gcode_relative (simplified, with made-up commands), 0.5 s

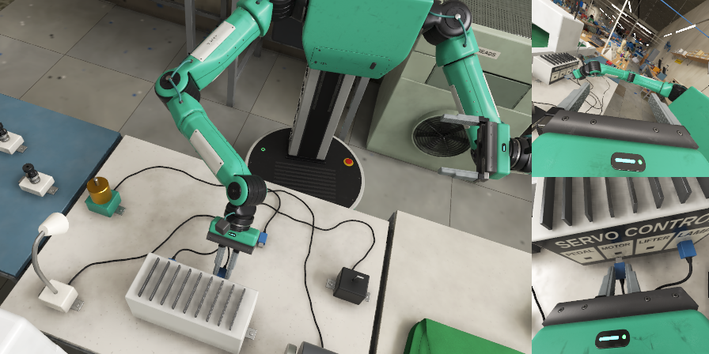R 802 -282 61, 63 -14 -76, -21 -98 0, 19. L 586 151 374, -6 -100 -8, -94 3 35, 110. Camera 1196 -248 993, -59 4 -80, -9 99 11

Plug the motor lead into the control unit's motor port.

T1 G91 G1 X14.2 Y-3.7 Z0.1 A0.3 B0.0 C-0.3 S0.0
T2 G91 G1 X-0.4 Y0.1 Z0.2
